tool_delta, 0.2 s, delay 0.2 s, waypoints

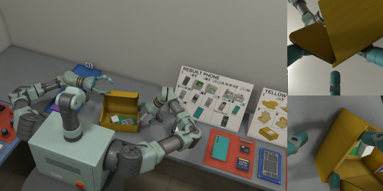R 67 1278 1098, -49 87 3, -87 -49 6, 89, tips 0 -52 146, 44 26 146, -46 26 146. L -125 1142 1186, 98 9 -17, -5 98 21, 57, tips 0 38 146, 31 -19 146, -31 -18 145. Base. Camera 2151, 4 71 71, 100 -6 0

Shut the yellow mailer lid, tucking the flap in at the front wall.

R499499501500500500501t500500500i499500500m499501501 L525502505485511532502t500499501i502501501m499500501 B500500500
